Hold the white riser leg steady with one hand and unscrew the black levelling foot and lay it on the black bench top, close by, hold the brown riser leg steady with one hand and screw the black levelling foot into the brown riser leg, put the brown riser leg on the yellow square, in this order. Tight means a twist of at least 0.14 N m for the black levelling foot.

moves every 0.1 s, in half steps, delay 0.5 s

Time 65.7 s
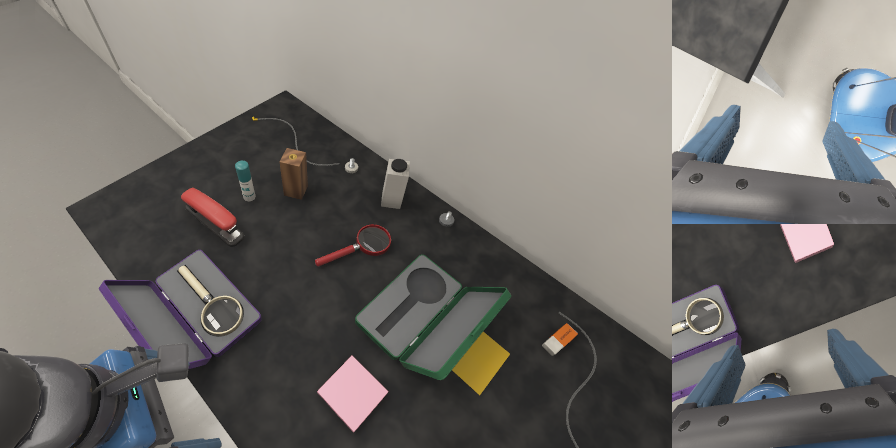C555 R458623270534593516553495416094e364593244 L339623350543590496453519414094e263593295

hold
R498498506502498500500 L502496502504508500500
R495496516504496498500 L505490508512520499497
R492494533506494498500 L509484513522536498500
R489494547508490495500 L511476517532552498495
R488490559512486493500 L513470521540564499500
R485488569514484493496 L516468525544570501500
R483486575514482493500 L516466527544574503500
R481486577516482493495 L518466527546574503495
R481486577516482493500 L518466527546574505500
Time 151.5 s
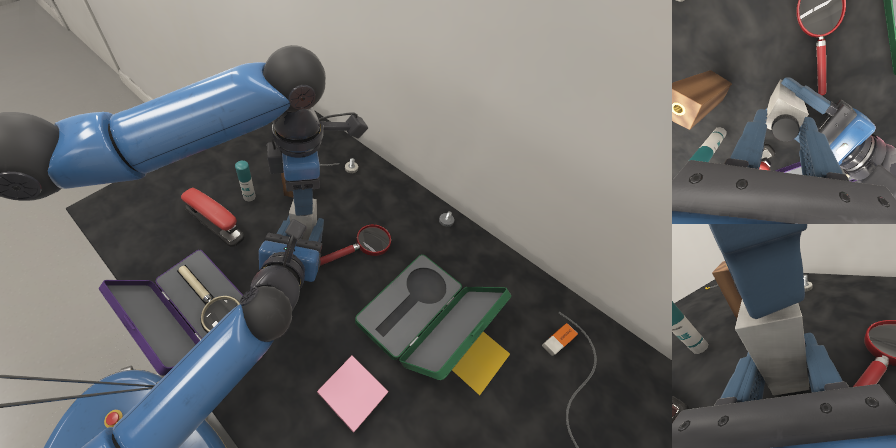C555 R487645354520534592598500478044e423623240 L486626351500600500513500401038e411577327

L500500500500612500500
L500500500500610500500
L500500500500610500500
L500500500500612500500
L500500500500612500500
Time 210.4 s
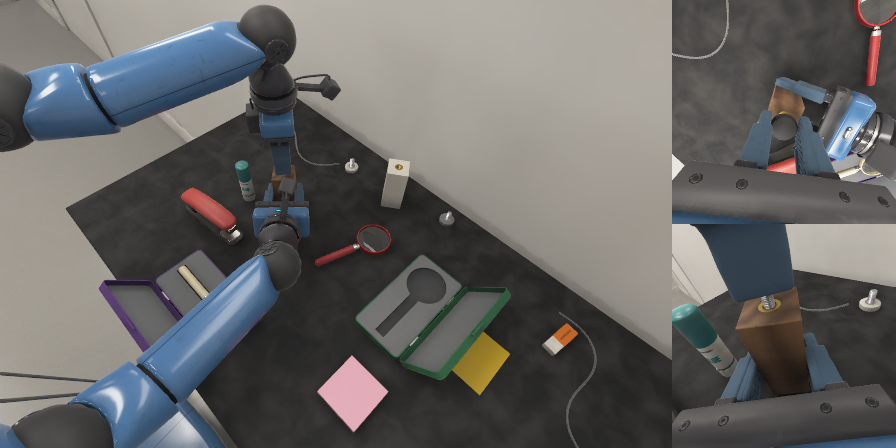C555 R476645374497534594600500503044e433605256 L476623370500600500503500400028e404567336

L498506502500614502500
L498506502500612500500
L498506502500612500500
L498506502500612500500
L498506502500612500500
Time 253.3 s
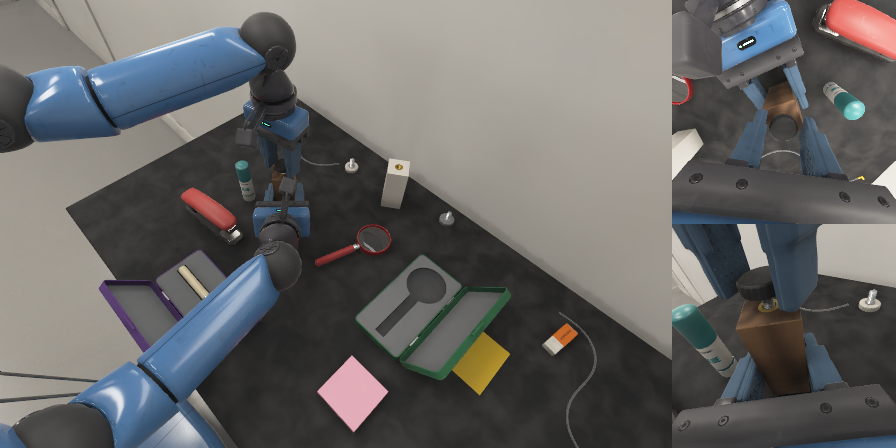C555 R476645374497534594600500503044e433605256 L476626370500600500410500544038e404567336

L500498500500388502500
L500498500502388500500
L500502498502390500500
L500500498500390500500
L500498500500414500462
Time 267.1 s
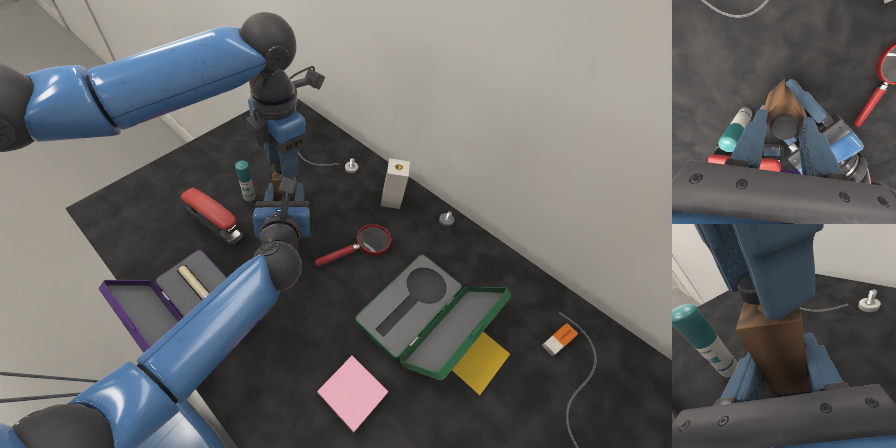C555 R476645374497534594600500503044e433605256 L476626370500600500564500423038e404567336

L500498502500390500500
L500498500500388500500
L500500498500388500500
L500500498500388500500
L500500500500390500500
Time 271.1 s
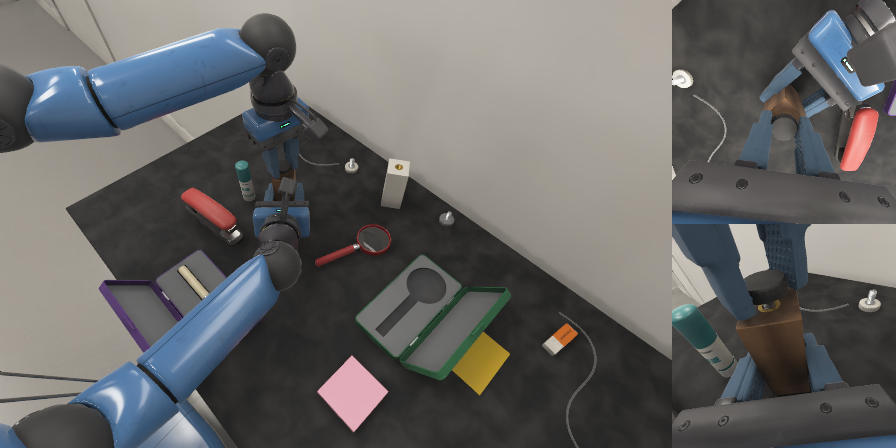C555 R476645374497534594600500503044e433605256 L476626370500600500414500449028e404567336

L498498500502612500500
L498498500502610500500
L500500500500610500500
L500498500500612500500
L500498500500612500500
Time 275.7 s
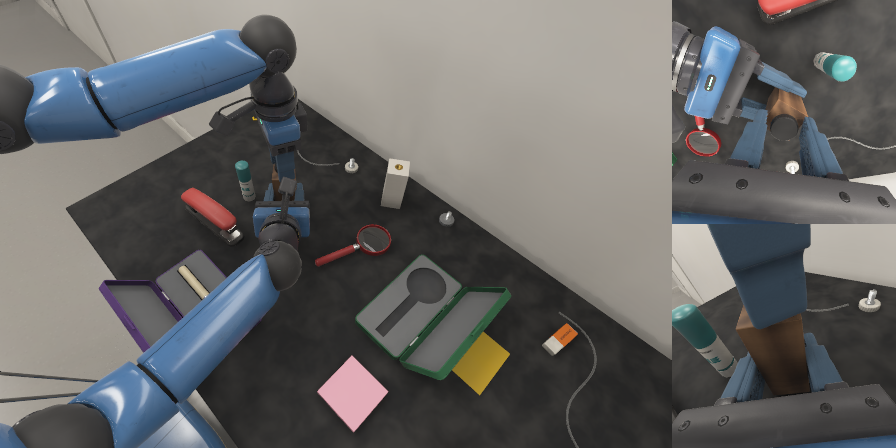C555 R476645374497534594600500503044e433605256 L476626370500600500454500589038e404567336

L498500500500388500500
L500500500500388500500
L500498500500388500500
L500498500500390500500
L500500500502390500500
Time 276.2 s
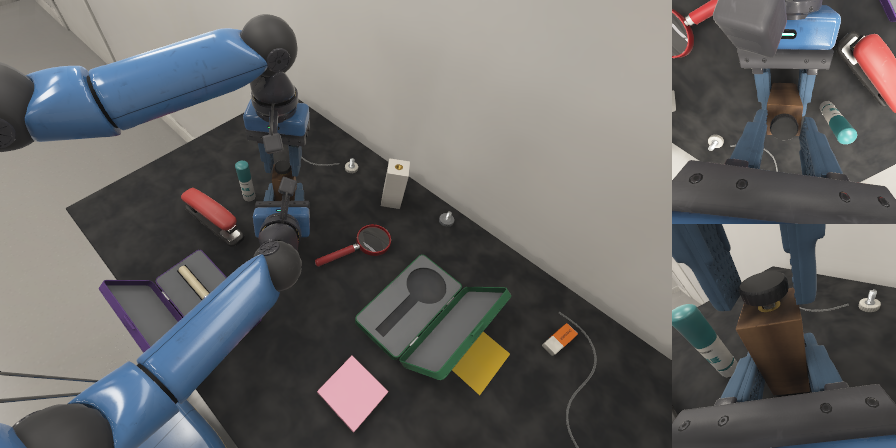C555 R476645374497534594600500503044e433605256 L476626370499600500400499504038e404567336

L500500500502388500500
L500500498500388500500
L500498500500398500462
L500498500500436500500
hold
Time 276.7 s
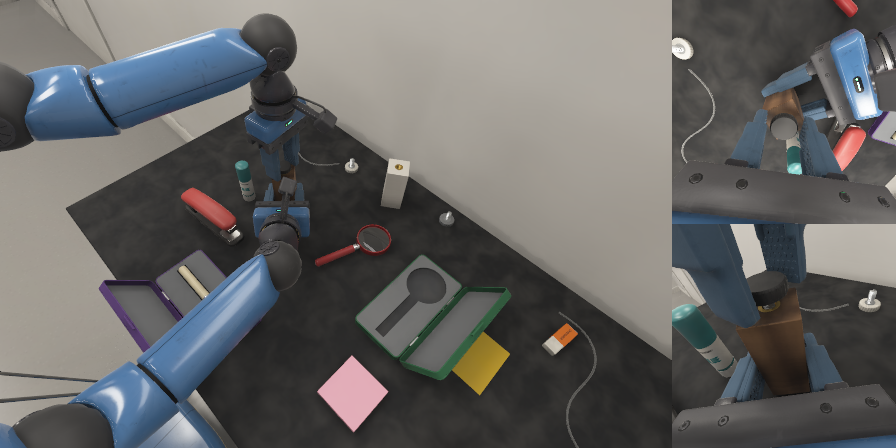C555 R476645374497534594600500503044e433605256 L476626370499600500448499415038e404567336

hold
hold
hold
L498500500500508500500
L498500500500546500500
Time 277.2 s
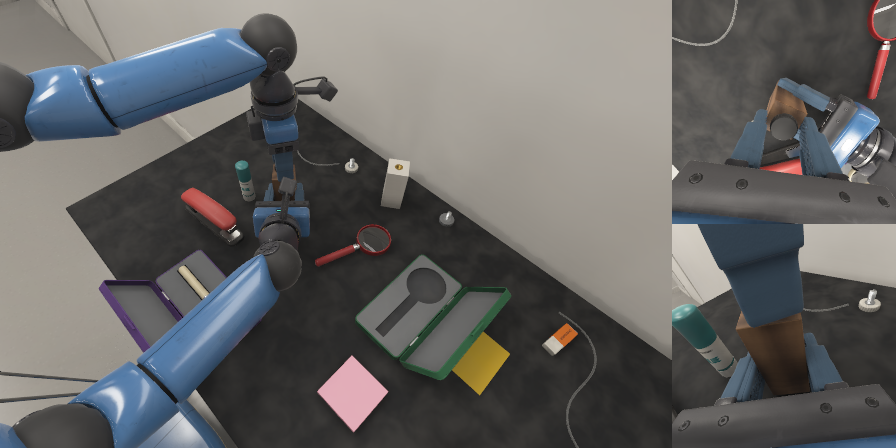C555 R476645374497534594600500503044e433605256 L476626370500600500527500404037e404567336

L500500500500588500500
L500500500500608500500
L500500500500612500500
L500500500500612500500
L500500500500610500500
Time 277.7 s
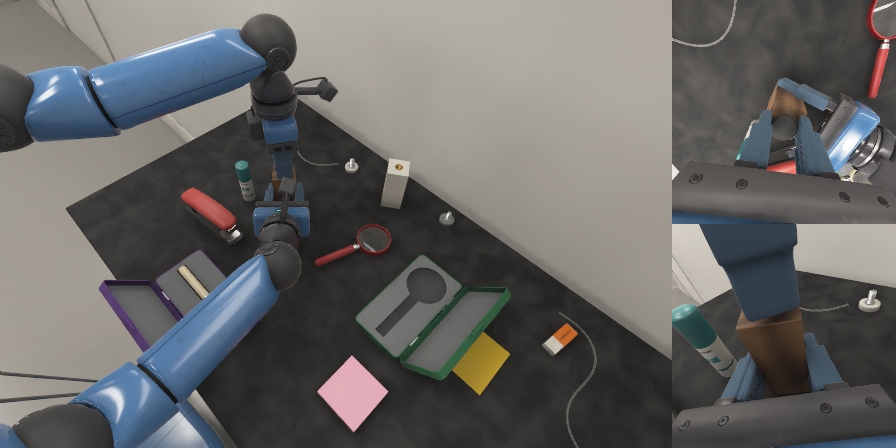C555 R476645374497534594600500503044e433605256 L476626370500600500520500402028e404567336

L498500500500610500500
L498500500500612500500
L500500500500612500500
L500500500500612500500
L500500500500612500500
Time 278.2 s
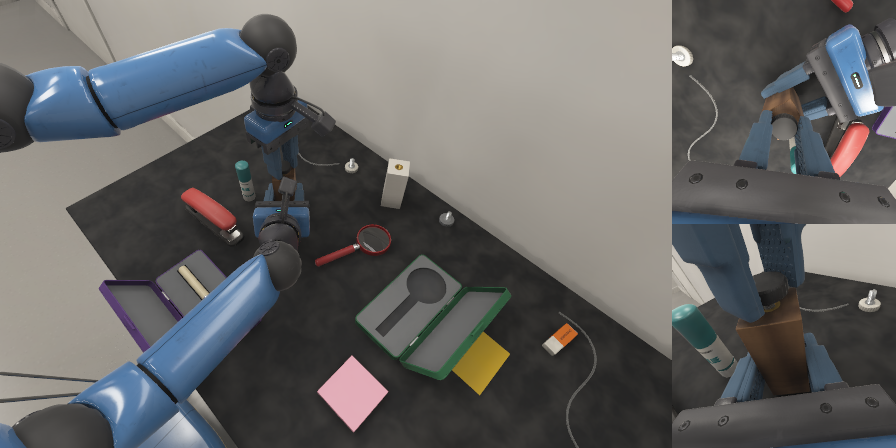C555 R476645374497534594600500503044e433605256 L476626370500600500427500432028e404567336

L500500500500610500500
L500500500500610500500
L500500500500612500500
L500500500500612500500
L500500500500610500500
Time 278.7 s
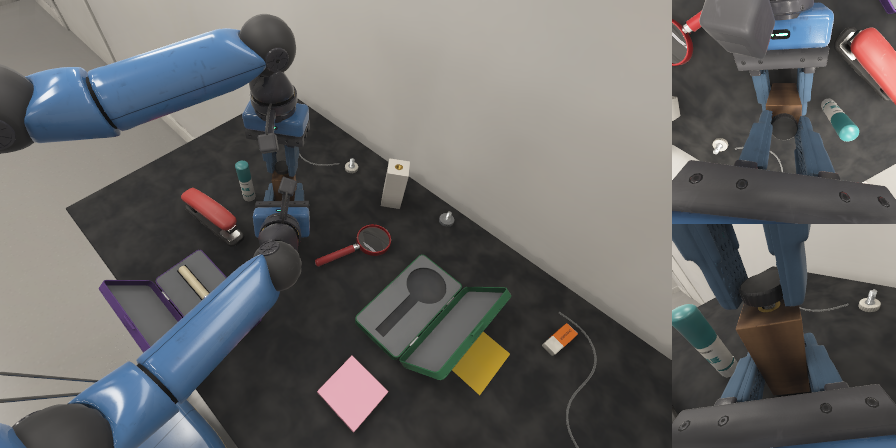C555 R476645374497534594600500503044e433605256 L476626370500600500405500531028e404567336

L500500500500610500500
L500500500500612500500
L500500500502612500500
L500500500502612500500
L500500500500610500500
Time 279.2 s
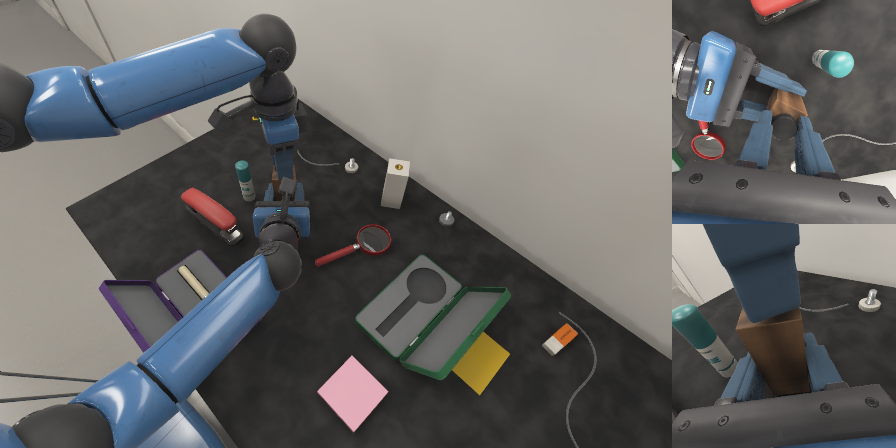C555 R476645374497534594600500503044e433605256 L476626370500600499480501598028e404567336

L500500500500610500500
L500500500500612500500
L500500500500612500500
L498500500500612498500
L498500500500612498500
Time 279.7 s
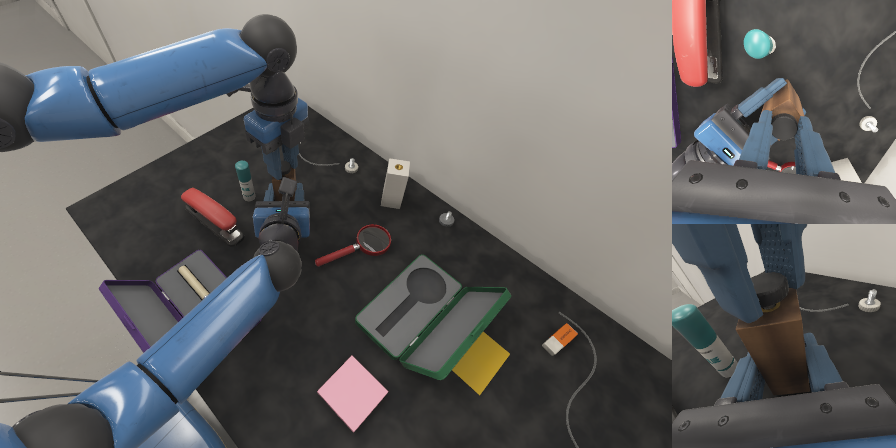C555 R476645374497534594600500503044e433605256 L476626370500600500576501565028e404567336

L500500500500610500500
L500500500500602500500
L500500500500564500500
L500500500500524500500
hold
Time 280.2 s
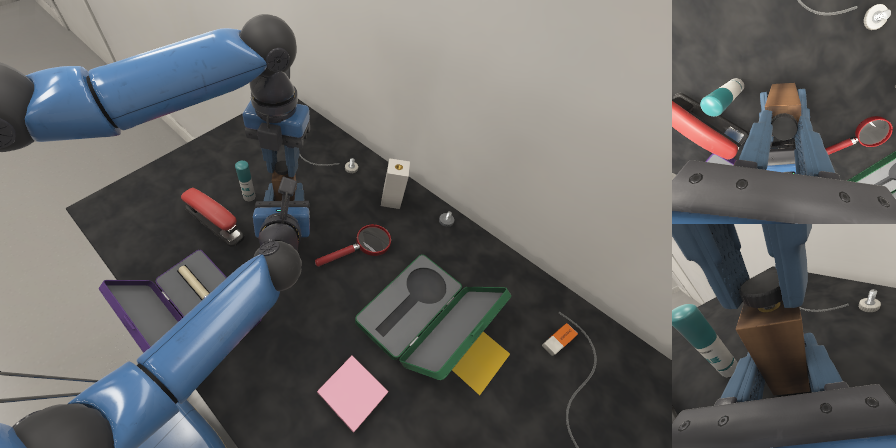C555 R476645374497534594600500503044e433605256 L476627370500600499594500465028e404567336

hold
hold
hold
hold
L500502500
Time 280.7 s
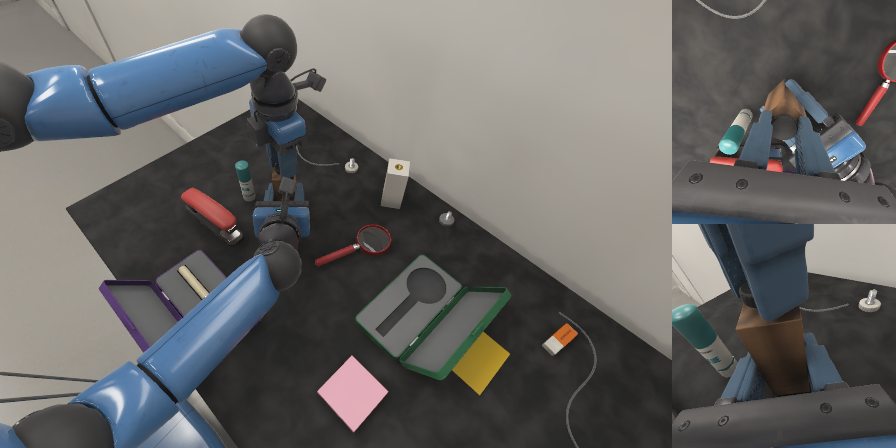C555 R476645374497534594600500503044e433605256 L476627370499600500557500418028e404567336

hold
hold
L500502500500500500515
L500502500500500500510
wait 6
L498500500500474500500
L498500500500430500500
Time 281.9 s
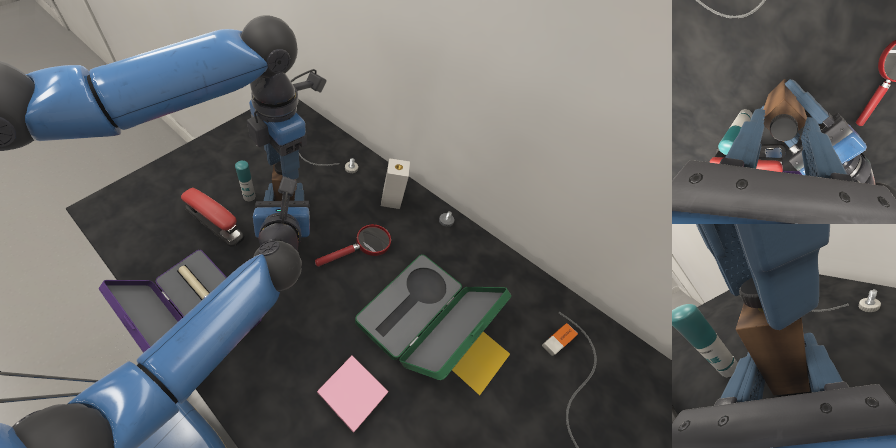C555 R476645374497534594600500503044e433605256 L476627370499600500558500418043e404567336

L500498500500400500500
L500498500502390500500
L500500500502388500500
L500500498500388500500
L500498498500388500500
L500498500500390500500
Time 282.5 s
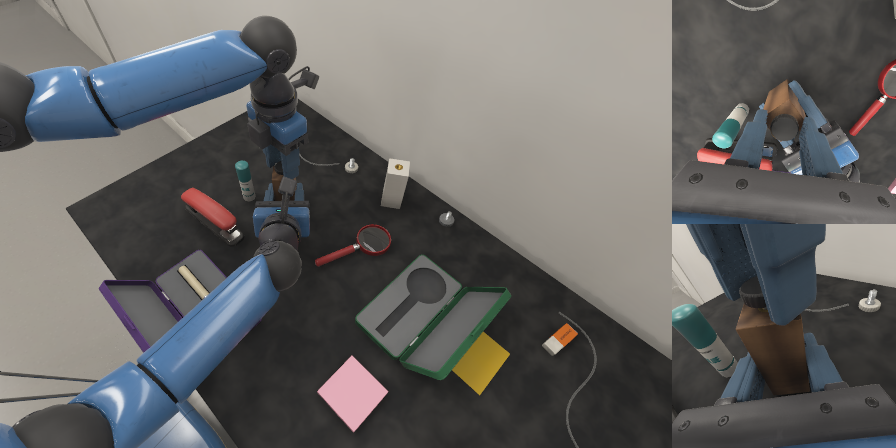C555 R476645374497534594600500503044e433605256 L476627370500600499576500435038e404567336

L500500500500390500500
L500500500500388500500
L500500500500388500500
L500500500500390500500
L500498500500388500500
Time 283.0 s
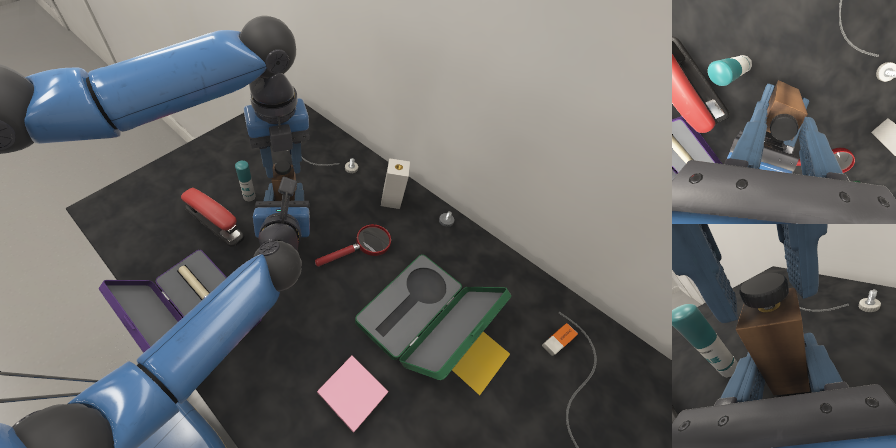C555 R476645374497534594600500503044e433605256 L476627370500600500594500534038e404567336

L500498500500388500500
L498500500500388500500
L498500500500390500500
L500500500500390500500
L500498500500388500500
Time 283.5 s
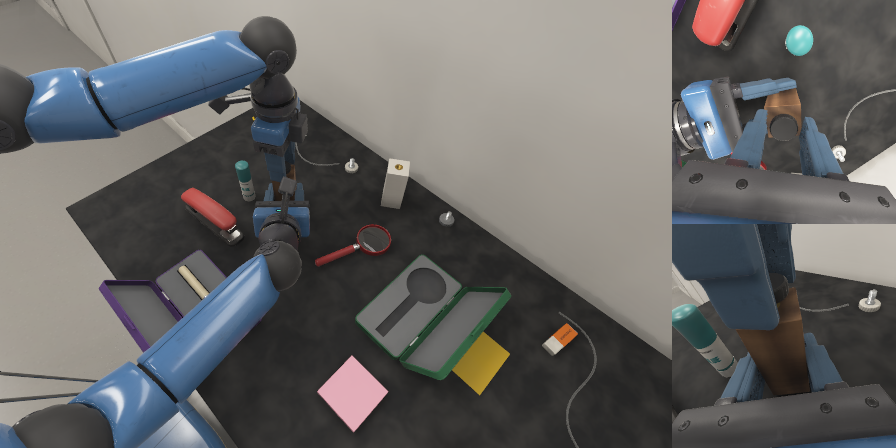C555 R476645374497534594600500503044e433605256 L476627370500600500516500599038e404567336

L500500498500388500500
L500500498500390500500
L500500500500390500500
L500498500500388500500
L500498500500388500500
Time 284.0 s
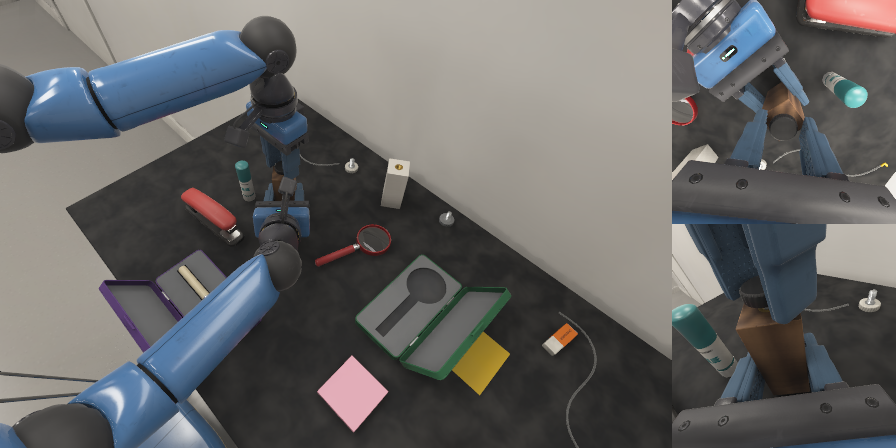C555 R476645374497534594600500503044e433605256 L476627370500600500422500562038e404567336

L500500500500390500500
L500500500500388500500
L500500500502388500500
L500498500502390500500
L500500500500390500500
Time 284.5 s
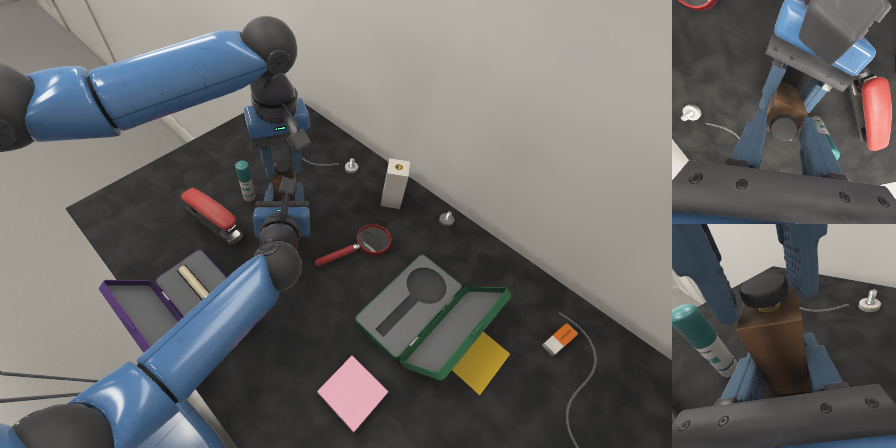C555 R476645374497534594600500503044e433605256 L476627370499600500408499462038e404567336

L500500500500414500462
L498498500500460500500
L498498498500490500500
L500500500
hold
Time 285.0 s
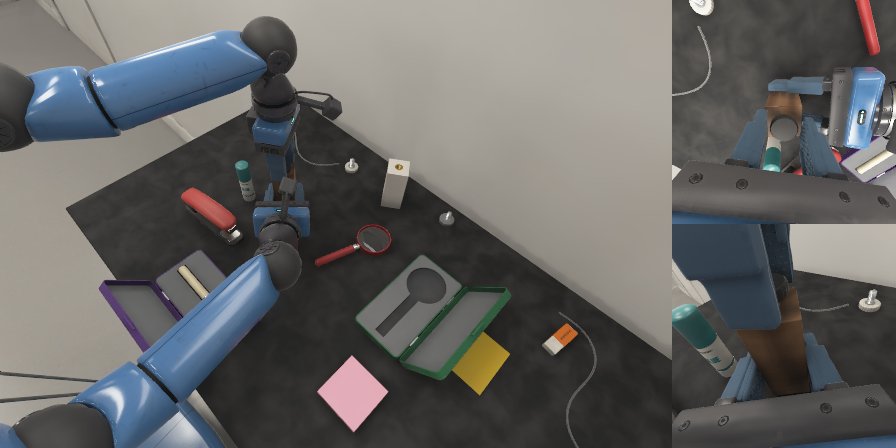C555 R476645374497534594600500503044e433605256 L476627370500600500488500401038e404567336

L500500500
L500500500500526500500
L500500500500570500500
L500500500500600500500
L500500500500610500500
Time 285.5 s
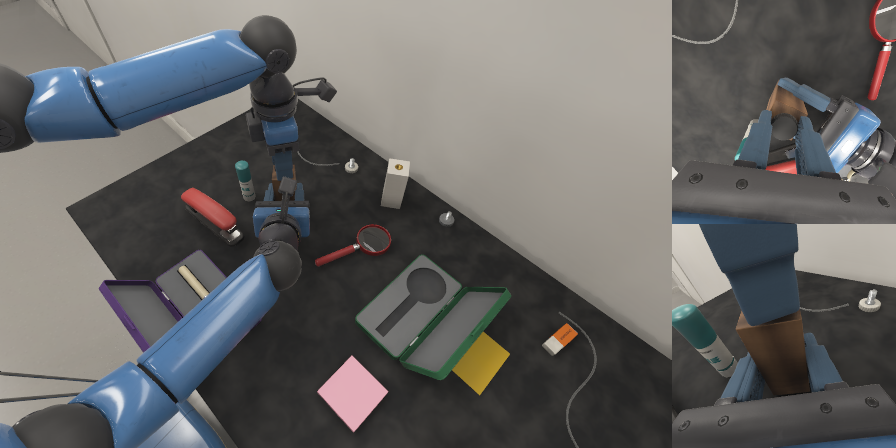C555 R476645374497534594600500503044e433605256 L476627370500600500527500404029e404567336

L500500500500612500500
L500500500500612500500
L500500500500612500500
L500500500498612500500
L500500500498610500500
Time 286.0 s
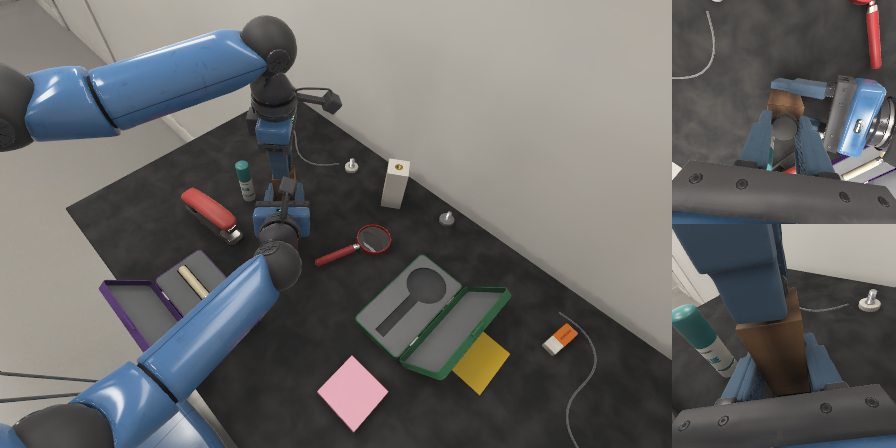C555 R476645374497534594600500503044e433605256 L476627370499600500482500402028e404567336

L500500500500610500500
L498500498500612500500
L498500498500612500500
L498500500500612500500
L500500500500612502500
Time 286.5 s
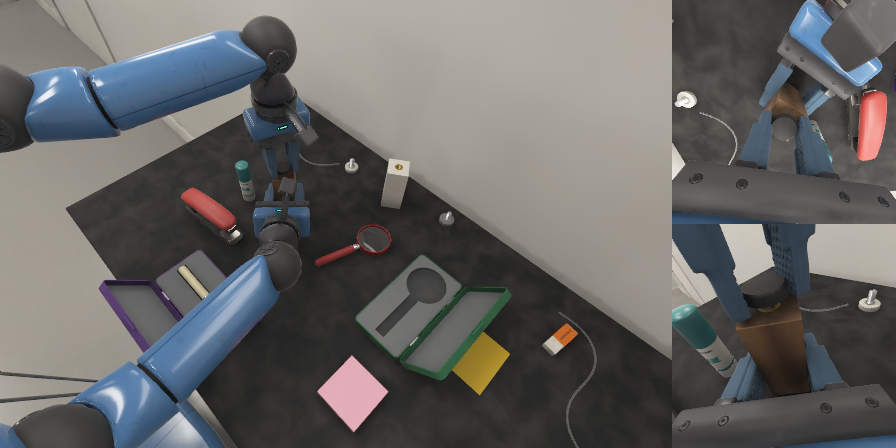C555 R476645374497534594600501503044e433605256 L476627370500600500405500468028e404567336

L500500500500612502500
L498500500500612500500
L498500500500610500500
L498500500500610500500
L500500500500610500500
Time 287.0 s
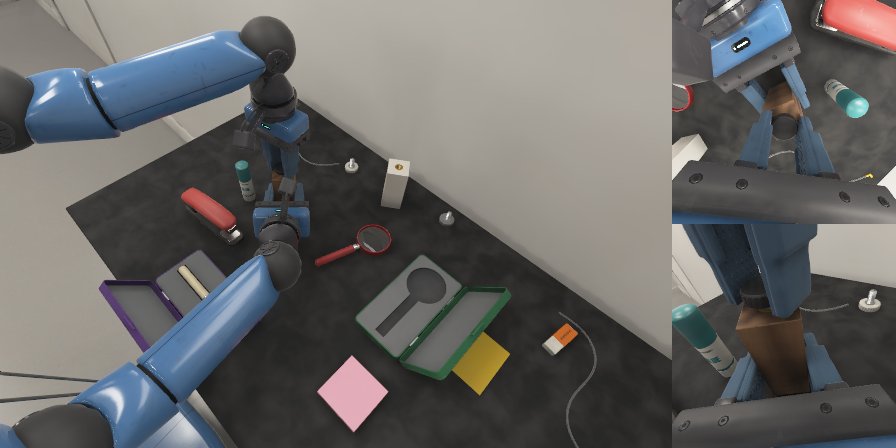C555 R476645374497534594600500503044e433605256 L476627370500600500426500567028e404567336

L500500500502612500500
L500500500502612500500
L498500500500612500500
L498500500500612500500
L500500500500610500500
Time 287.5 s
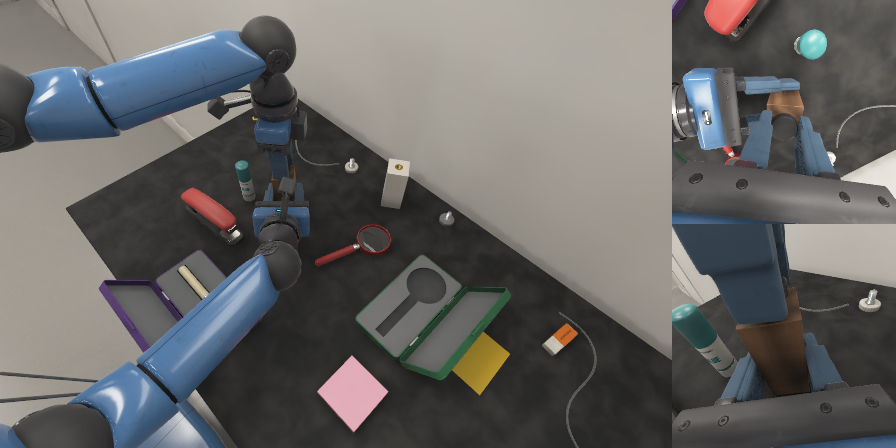C555 R476645374497534594600500503044e433605256 L476627370500600499522501598028e404567336

L500500500500610500500
L500500500500612500500
L500500500500612500500
L500500500500612498500
L500500500500586498500
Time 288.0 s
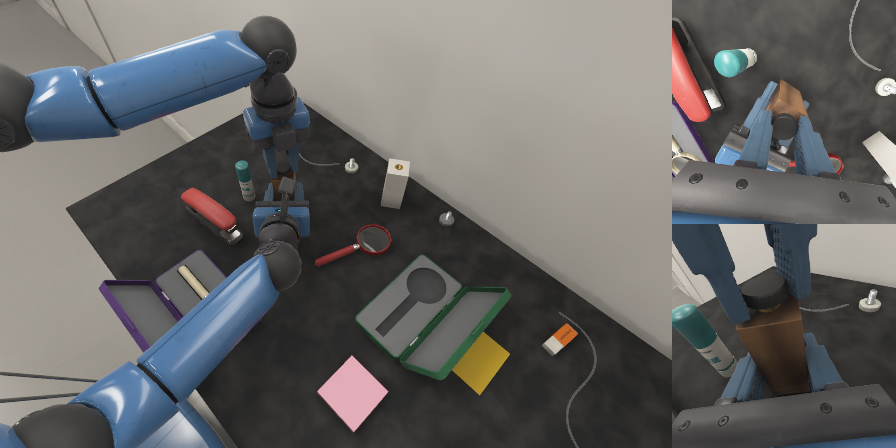C555 R476645374497534594600500503044e433605256 L476627370500600499596500528028e404567336

L500500500500540500500
L500500500500510500500
hold
hold
L500500500500500500514
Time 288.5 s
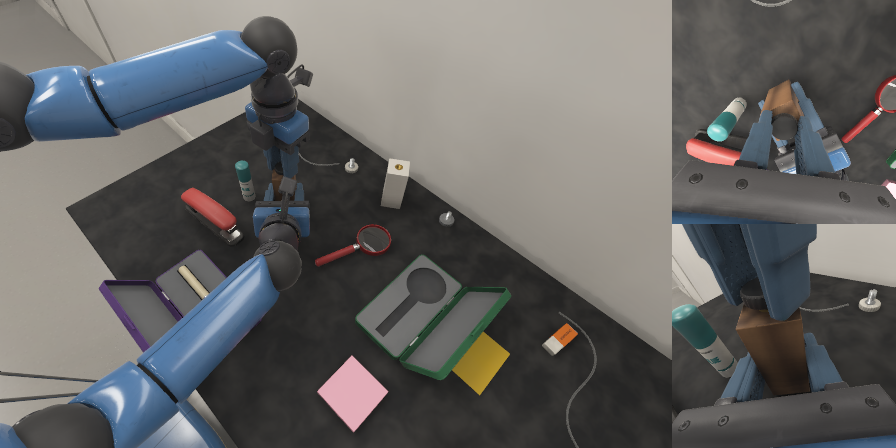C555 R476645374497534594600500503044e433605256 L476627370500600500571500430028e404567336

L500500500500500500510
hold
hold
hold
hold
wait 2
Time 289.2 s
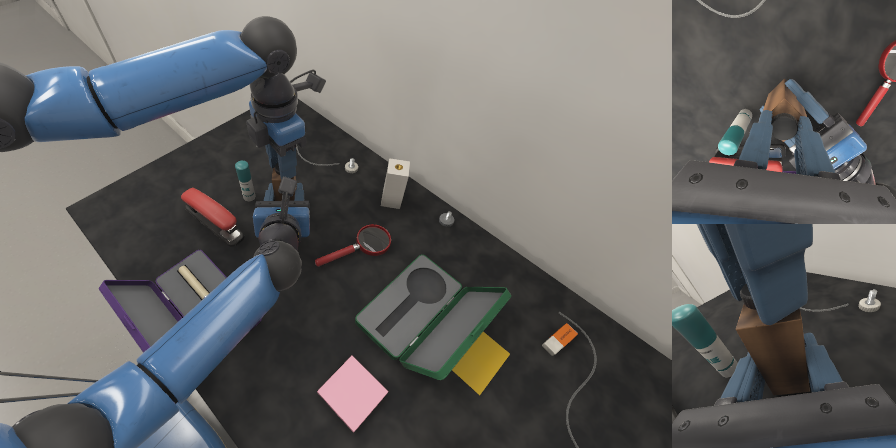C555 R476645374497534594600500503044e433605256 L476627370500600500558500418028e404567336

L500500500500474500500
L500500500500430500500
L500498500500400500500
L500498500502390500500
L500500500502390500500
L500500498500388500500
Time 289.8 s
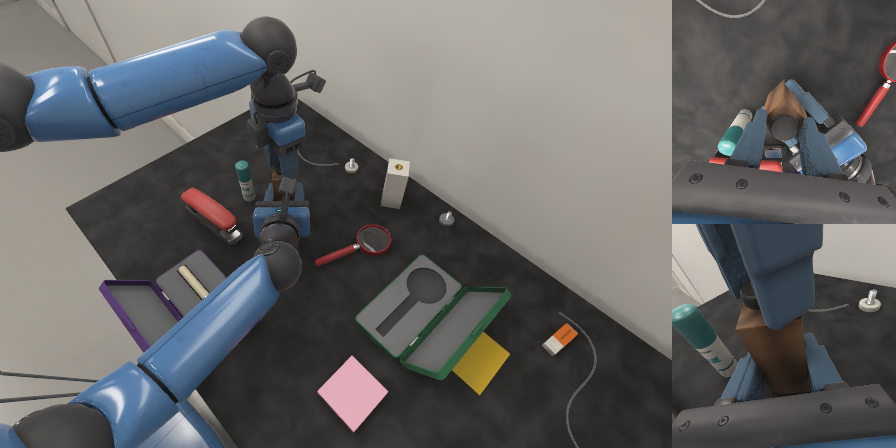C555 R476645374497534594600500503044e433605256 L476627370500600500558500418038e404567336

L498500500500388500500
L498500500500390500500
L500500500500388500500
L500498500500388500500
L500498500500390500500
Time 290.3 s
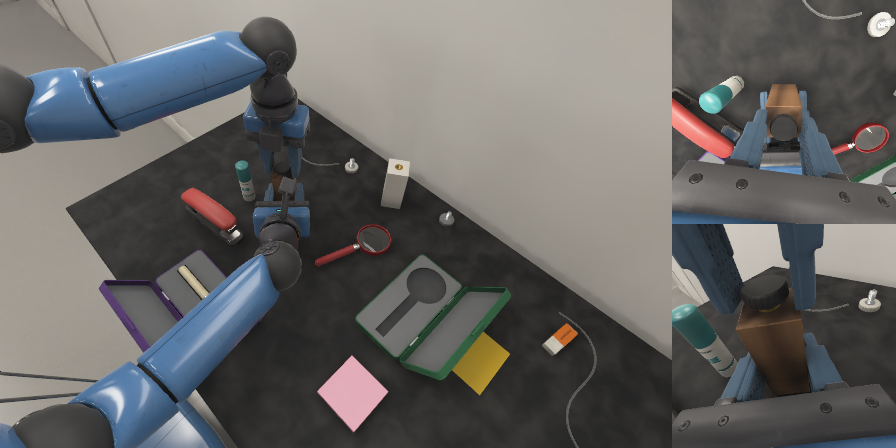C555 R476645374497534594600500503044e433605256 L476627370500600500600500492038e404567336

L500500500500390500500
L500500500500390500500
L500498498500388500500
L500498498500388500500
L500500500500388500500
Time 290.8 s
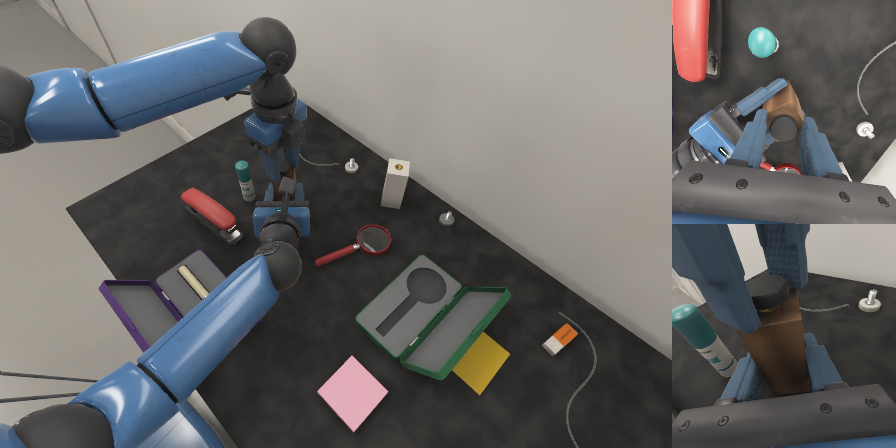C555 R476645374497534594600500503044e433605256 L476627370500600500555500584038e404567336

L500500500500388500500
L500498500500390500500
L498498500500390500500
L498500500500388500500
L500500500500388500500
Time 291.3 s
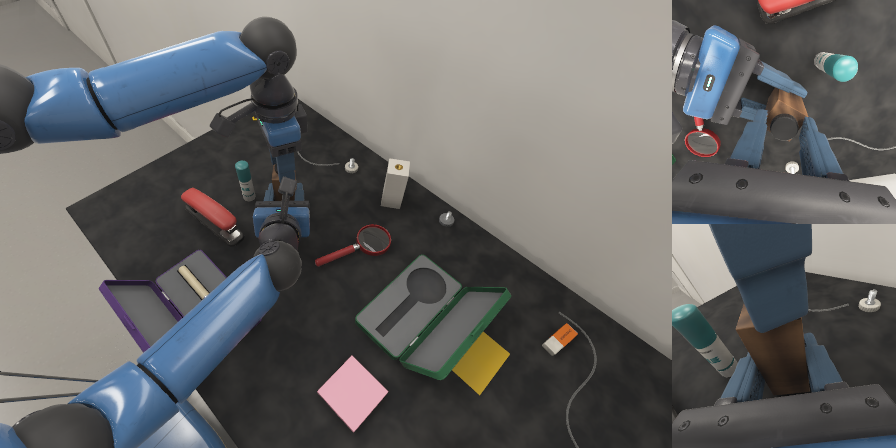C555 R476645374497534594600500503044e433605256 L476627370500600500454500589038e404567336

L500500500500390500500
L500500500500390500500
L500500500500388500500
L500498500502388500500
L500498500502390500500
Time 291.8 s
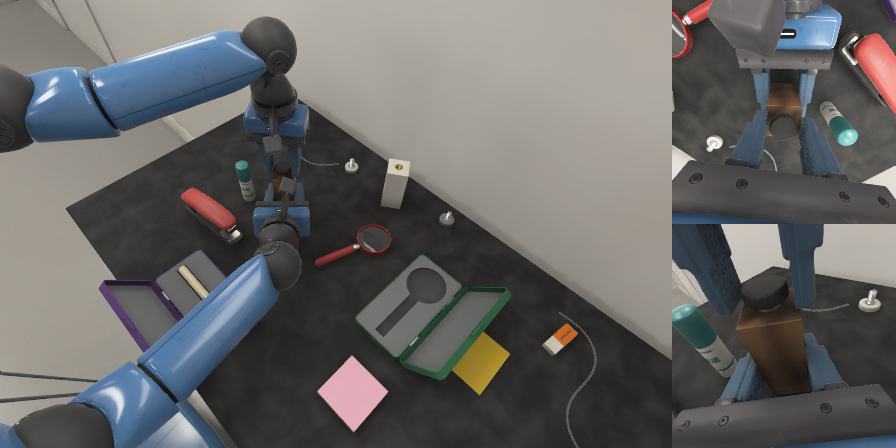C555 R476645374497534594600500503044e433605256 L476627370499600500400499503038e404567336

L500500498500388500500
L500500500500388500500
L500500500500414500462
L500498500500460500500
L500498500500490500500
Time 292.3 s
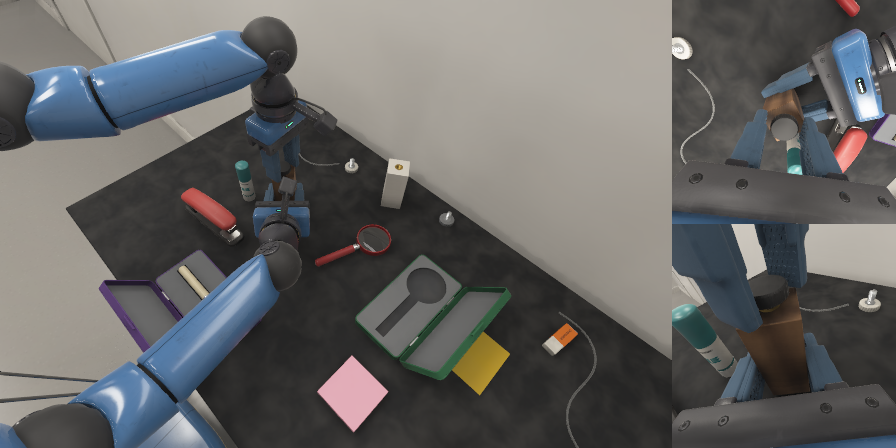C555 R476645374497534594600500503044e433605256 L476627370499600500448500414038e404567336

hold
hold
L498500500
hold
hold
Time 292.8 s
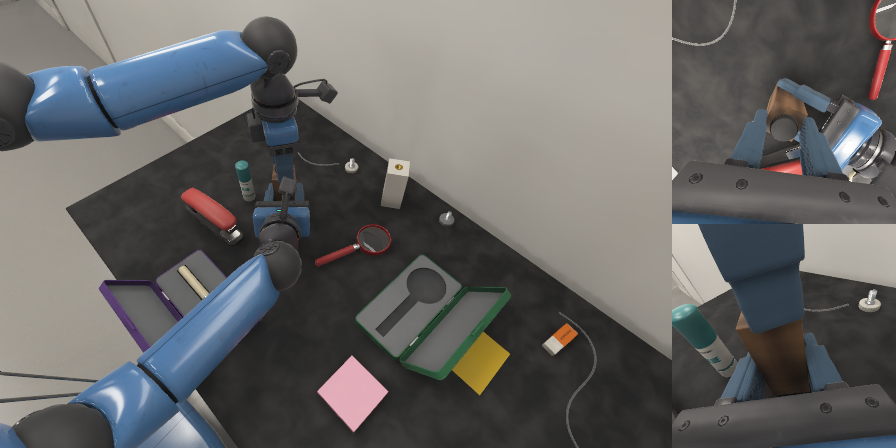C555 R476645374497534594600500503044e433605256 L476627370499600500527500404038e404567336

L498500500500526500500
L498500500500570500500
L500500500500600500500
L500500500500610500500
L500500500500612500500
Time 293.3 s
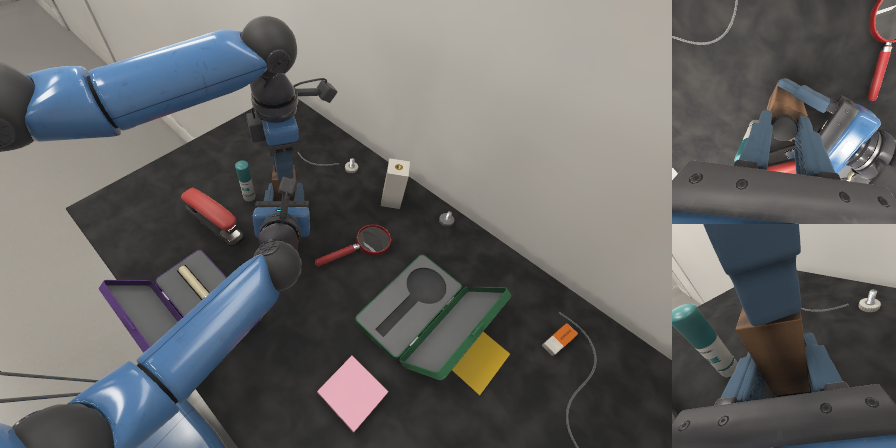C555 R476645374497534594600500503044e433605256 L476627370500600500527500404028e404567336

L498500500500612500500
L498500500500610500500
L498500500500610500500
L500500500500612500500
L500500500500612500500
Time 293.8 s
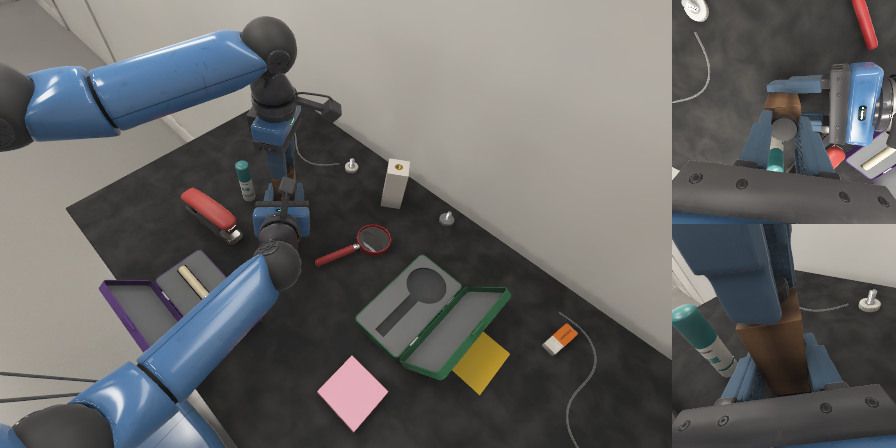C555 R476645374497534594600500503044e433605256 L476627370500600500462500408028e404567336

L500500500500612500500
L500500500500612500500
L500500500500612500500
L500500500500610500500
L500500500500610500500
